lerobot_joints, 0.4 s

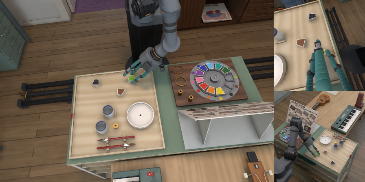R joints 11 -29 35 133 -76 55 121, 479 -143 40, 0 -67 -74, -87 -37 33, 53. Torso joints 688. Base. Camera 1062 -107 880, -50 -1 -87, 10 99 -7
{"j1.pos": 11.3, "j2.pos": -29.5, "j3.pos": 35.4, "j4.pos": 132.6, "j5.pos": -75.5, "j6.pos": 54.9, "j7.pos": 120.5, "grip.pos": 42, "t1.pos": 688.3, "forward.pos": 0.0, "left.pos": 0.0, "turn_left.pos": 0.0}

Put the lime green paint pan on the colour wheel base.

{"j1.pos": 11.3, "j2.pos": -29.4, "j3.pos": 35.6, "j4.pos": 132.5, "j5.pos": -75.6, "j6.pos": 54.9, "j7.pos": 120.5, "grip.pos": 7, "t1.pos": 688.3, "forward.pos": 0.0, "left.pos": 0.0, "turn_left.pos": 0.0}
